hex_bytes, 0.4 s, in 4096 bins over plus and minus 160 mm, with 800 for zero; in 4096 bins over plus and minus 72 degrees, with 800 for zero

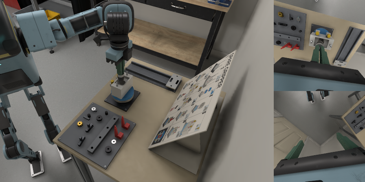R -496 368 273, 0 100 0, 88 0 47, 110. L -51 529 596, 1 100 0, 49 0 87, 5. Base. Camera 1554, 2 74 68, 100 -3 0

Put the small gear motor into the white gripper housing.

8008008008008008000007EE83A89D800800800FFB800800800
